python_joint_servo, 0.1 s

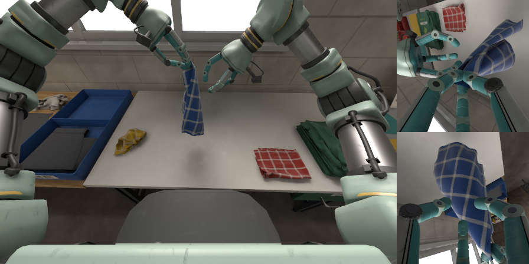R joints 89 29 -55 90 -115 111 95, 535 -49 1189, 7 57 -82, -42 76 50, 42, tips 0 -29 146, 25 15 146, -25 15 147. L joints 106 30 -74 79 152 -98 22, 540 42 1260, 1 -65 -76, -44 68 -59, 0, tips 0 7 148, 6 -2 149, -9 -6 149. Torso joints 397. Base. Head 0 49. Camera 106 0 1429, 66 0 -75, 0 -100 0
right.servo_j([1.545, 0.500, -0.965, 1.571, -2.001, 1.931, 1.657])
right.gripper.move(0.042)
right.move_thumb(0.000, -0.029, 0.146)
right.move_index(0.025, 0.015, 0.146)
right.move_middle(-0.025, 0.015, 0.147)
left.servo_j([1.844, 0.528, -1.297, 1.377, 2.658, -1.704, 0.383])
left.gripper.move(0.000)
left.move_thumb(0.000, 0.007, 0.148)
left.move_index(0.006, -0.002, 0.149)
left.move_middle(-0.009, -0.006, 0.149)
torso.move(0.397)
base.move(0.000, 0.000, 0.000)
head.move(0.000, 0.849)

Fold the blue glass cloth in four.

right.servo_j([1.549, 0.505, -0.964, 1.572, -1.997, 1.933, 1.643])
right.move_middle(-0.025, 0.015, 0.146)
left.gripper.move(0.034)
left.move_thumb(0.000, -0.018, 0.132)
left.move_index(-0.026, 0.015, 0.122)
left.move_middle(0.024, 0.014, 0.123)
